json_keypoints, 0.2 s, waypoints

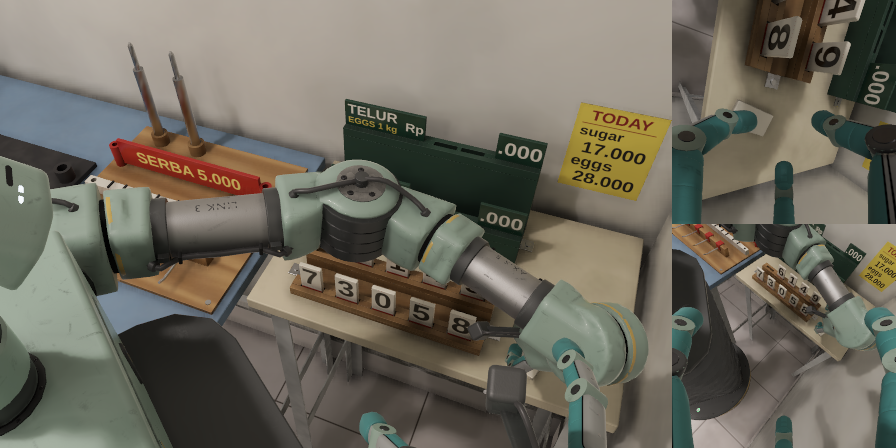R 298 -210 414, 32 68 -66, 79 -58 -21, 142, tips 0 -82 147, 71 41 147, -71 41 147. L 574 -44 108, 33 50 -80, 2 85 53, 55, tips 0 36 147, 30 -17 146, -31 -18 146. Base. Camera 131 -311 836, 33 59 -74, 84 -54 -5
{"right": {"points": [259.4, -291.2, 493.7, 234.3, -163.0, 431.4, 361.7, -257.1, 397.0], "thumb": [0.0, -81.8, 146.7], "index": [70.7, 40.8, 146.7], "middle": [-70.7, 40.8, 146.7]}, "left": {"points": [533.9, -103.6, 204.4, 574.5, -12.3, 128.2, 572.9, -75.4, 88.4], "thumb": [0.0, 35.6, 146.9], "index": [30.5, -17.2, 146.3], "middle": [-30.5, -17.7, 146.4]}, "base": [0.0, 0.0, 0.000]}

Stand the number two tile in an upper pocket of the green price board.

{"right": {"points": [259.4, -290.3, 493.8, 234.4, -162.0, 431.4, 361.8, -256.3, 397.2]}, "left": {"points": [524.5, -106.7, 195.5, 580.9, -17.5, 127.1, 567.7, -75.7, 81.5], "thumb": [0.0, 35.2, 147.1], "index": [30.8, -17.3, 146.4], "middle": [-30.6, -17.3, 146.4]}, "base": [0.2, 0.4, 0.000]}
